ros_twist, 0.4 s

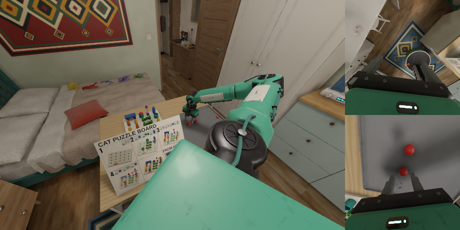R 349 -648 62, 1 0 -100, -100 10 -1, 44. L 519 460 447, 0 0 -100, 0 -100 0, 110. Base. Head -55 43. Camera 101 -69 695, 42 -60 -68, -82 -57 0

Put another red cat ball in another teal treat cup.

right_twist: {linear: {x: 0.000, y: -0.001, z: -0.008}, angular: {x: 0.00, y: 0.00, z: 0.00}}
right_gripper: {position: 0.044}
left_twist: {linear: {x: 0.000, y: 0.000, z: 0.000}, angular: {x: 0.00, y: 0.00, z: 0.00}}
left_gripper: {position: 0.110}
cmd_vel: {linear: {x: 0.000, y: 0.000}, angular: {z: 0.000}}
head: {pan: 0.00, tilt: 0.00}
